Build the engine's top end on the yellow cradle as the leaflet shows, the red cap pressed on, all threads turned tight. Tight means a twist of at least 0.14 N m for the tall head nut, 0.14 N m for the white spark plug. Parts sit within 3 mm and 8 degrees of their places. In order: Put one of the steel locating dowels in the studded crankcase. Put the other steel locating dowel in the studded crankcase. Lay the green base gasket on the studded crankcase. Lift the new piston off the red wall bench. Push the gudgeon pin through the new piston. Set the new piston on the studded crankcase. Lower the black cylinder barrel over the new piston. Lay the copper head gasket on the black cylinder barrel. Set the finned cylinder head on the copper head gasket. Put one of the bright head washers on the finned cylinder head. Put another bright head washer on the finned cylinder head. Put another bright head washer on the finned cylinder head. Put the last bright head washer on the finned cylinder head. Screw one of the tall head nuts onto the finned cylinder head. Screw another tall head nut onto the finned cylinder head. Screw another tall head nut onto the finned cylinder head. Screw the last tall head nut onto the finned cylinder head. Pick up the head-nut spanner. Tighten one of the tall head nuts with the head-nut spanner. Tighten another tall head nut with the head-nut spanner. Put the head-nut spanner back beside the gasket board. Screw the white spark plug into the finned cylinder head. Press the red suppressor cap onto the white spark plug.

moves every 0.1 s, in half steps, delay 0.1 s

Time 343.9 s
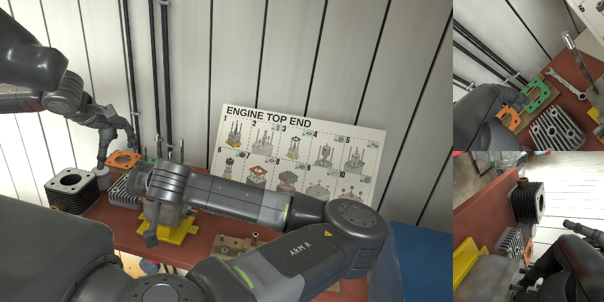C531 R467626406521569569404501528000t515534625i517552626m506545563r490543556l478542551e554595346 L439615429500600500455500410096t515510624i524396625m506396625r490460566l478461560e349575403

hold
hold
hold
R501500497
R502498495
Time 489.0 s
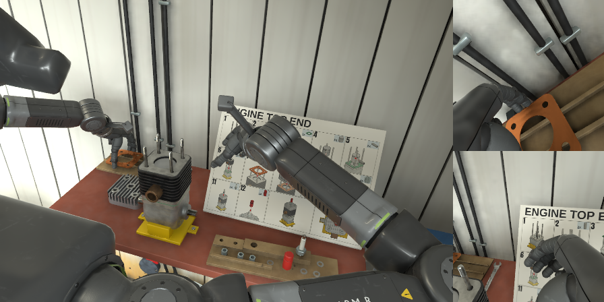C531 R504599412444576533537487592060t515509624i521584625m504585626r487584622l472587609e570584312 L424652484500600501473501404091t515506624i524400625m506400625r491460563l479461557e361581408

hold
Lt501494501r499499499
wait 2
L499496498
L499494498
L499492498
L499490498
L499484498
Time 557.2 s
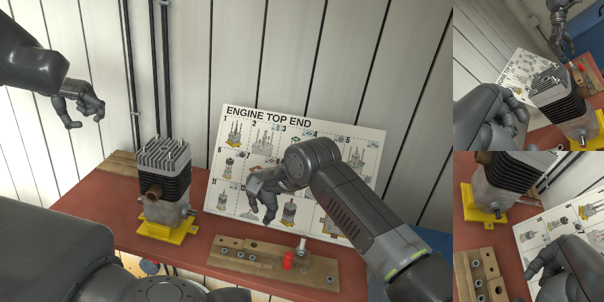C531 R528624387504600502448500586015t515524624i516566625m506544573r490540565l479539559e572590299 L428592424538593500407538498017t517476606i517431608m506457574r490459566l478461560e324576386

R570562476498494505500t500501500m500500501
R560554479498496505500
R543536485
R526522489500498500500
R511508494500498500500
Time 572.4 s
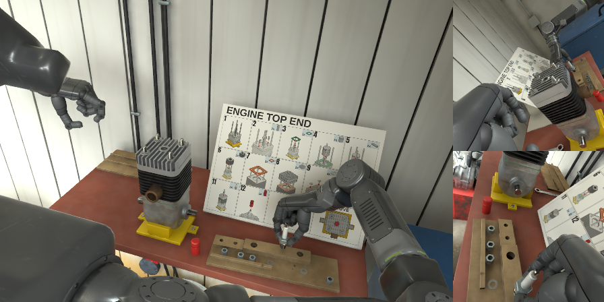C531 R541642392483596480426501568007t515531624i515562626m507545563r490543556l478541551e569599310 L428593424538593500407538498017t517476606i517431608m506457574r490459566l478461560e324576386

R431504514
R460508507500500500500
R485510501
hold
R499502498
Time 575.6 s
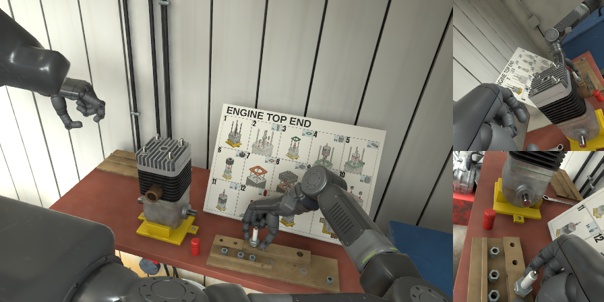C531 R526648395482596481426499567018t515524624i515570626m507543570r490542561l479539555e568602314 L428593424538593500407538498017t517476606i517431608m506457574r490459566l478461560e324576386

R500492500m500500502r500500503l500501503
R500482500m500501502r500500502
R499464498r500500502l500500503
R499452496
R499446498
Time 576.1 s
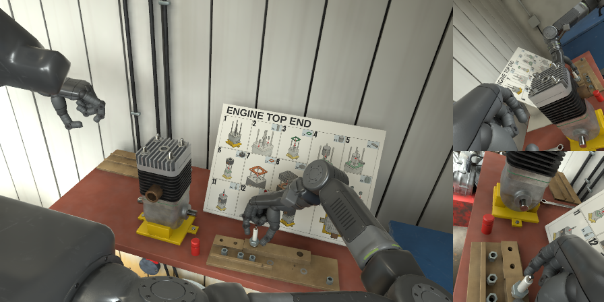C531 R526644395481596481426499567018t515524624i516570626m507544574r490541565l478539559e568601314 L428593424538593500407538498017t517476606i517431608m506457574r490459566l478461560e324576386

R500448500
R499460498
R499474498
R499486498
hold
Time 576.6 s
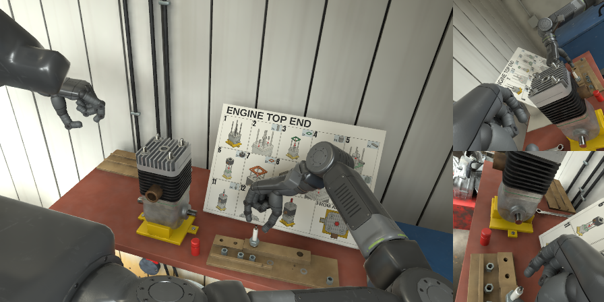C531 R527634395482596481426499567018t515524624i516570626m507544574r490541566l478539559e569598315 L428593424538593500407538498017t517476606i517431608m506457574r490459566l478461560e324576386

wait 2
Rt499499500i499502500
Rt500492502i499510502
Rt499479502i499523501
Rt500470499i500527499
Rt501473497i501524496
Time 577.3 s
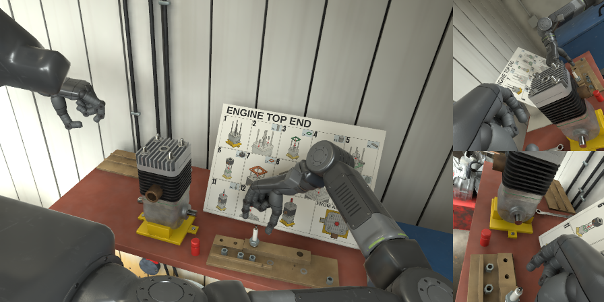C531 R526634395482596481426499567048t514504626i514592627m507544574r490541566l478539559e569598315 L428593424538593500407538498017t517476606i517431608m506457574r490459566l478461560e324576386

Rt501483497
hold
hold
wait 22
R497498491t500504501i500489502
R492498477t500510502i500483500
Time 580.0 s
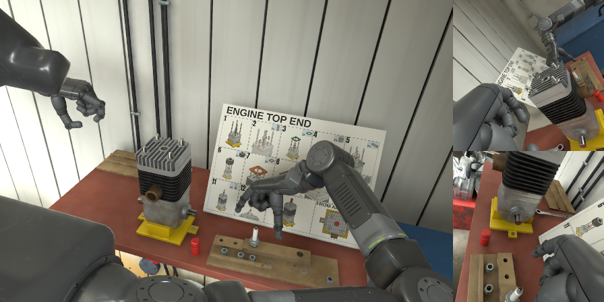C531 R526634395482596481426499567072t516488623i515605623m507544574r490541566l478539559e569598315 L428592424538593500407538498017t517476606i517431608m506457574r490459566l478461560e324576386

R487498458500498500500t500513501i500483495
R481496439502498499500t500512499i500487488
R477498421503498497500t499510494i500488484e511476428
R477498410503496497500t499510488i501490489
R484498412505494496500t500511484i501490495
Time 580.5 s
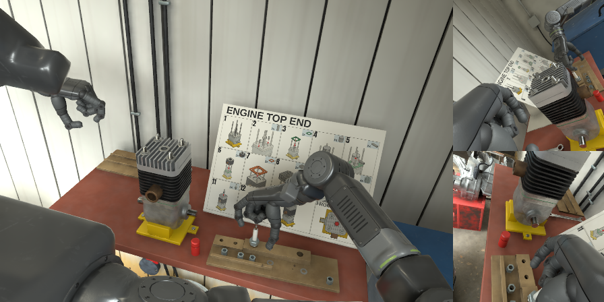C531 R522634380484597482425500566040t515506621i516578610m507544574r490541566l478539559e571593299 L428592424538593500407538498017t517476606i517431608m506457574r490459566l478461560e324576385

R493498420508490493500t501511487i501491499
R509498433513486489500t502512493i501495500
R520500447515482488500t501511498i501495500
R527506467515482488500t501509500i500498500
R531516491515484488500t499499500i500497499m500500499
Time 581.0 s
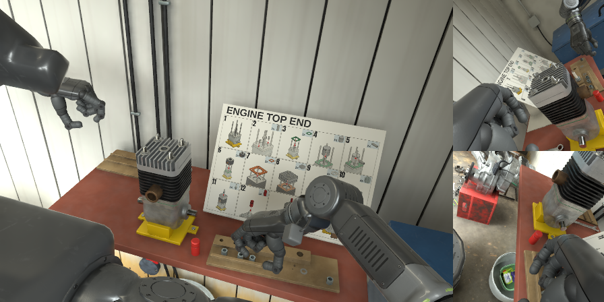C531 R523634364492599490419499559019t517522607i517568608m507544574r490541566l478539559e571587283 L428593424538593500407538498017t517476606i517431608m506457574r490459566l478461560e324576386

R530528519512488492500t500495500i500498500m500499500
R528538543507492495500t500501500
R526546563503494497500
R524550574503496497500
R520546569t500501499i500499499
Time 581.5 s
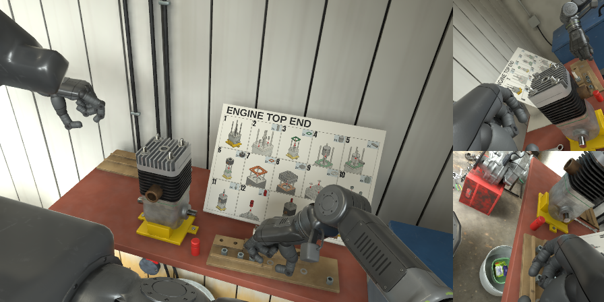C531 R532643373499600498413500549013t517526607i517565608m507543574r490541566l478539559e571592291 L428592424538593501407538498017t517476606i517431608m506457574r490459566l478461560e324576386

R515538556t501503498i501496498m500500499r500500499l501500499
R509526539502500499500t501502500i500499500m500501500r500499501l501500500e498516537
R506514523t500501500i500499500r500499500
R503504509t500501501i500502501r500500501l500500501
R501500502t500501500
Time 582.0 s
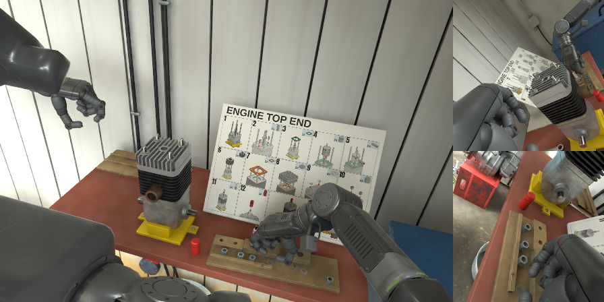C531 R535651384500600499413500549010t517528606i518563607m507544574r490540566l479539559e571597300 L428592424538593500407538498017t517476606i517431608m506457574r490459566l478461560e324576385

hold
hold
R499504498502500499500
R499512498
R499520498
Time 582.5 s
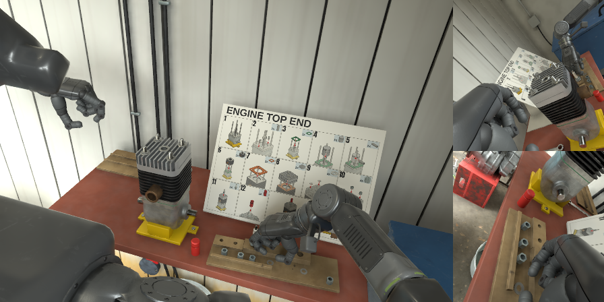C531 R535653384500600500413500549010t517529606i518565608m507544574r490540566l479539560e571597300 L428592424538593500407538498017t517476606i517431608m506457574r490459566l478461560e324576386

R500524500
R499520498
R500512500i499500500
R498504501
hold
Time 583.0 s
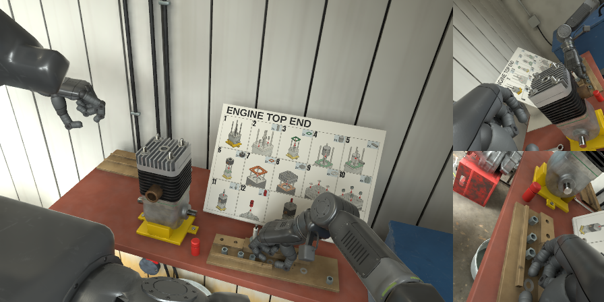C531 R535657385500600500413500549010t517529606i518564607m507544574r490540566l479539560e570599300 L428592424538593500407538498017t517476606i517431608m506457574r490459566l478461560e324576386

hold
Ri499501501
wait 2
R499502498t500503500i500498501
Rt500505500i500496500
Ri500496500
R501502497t500503500i500495500
Ri500496501
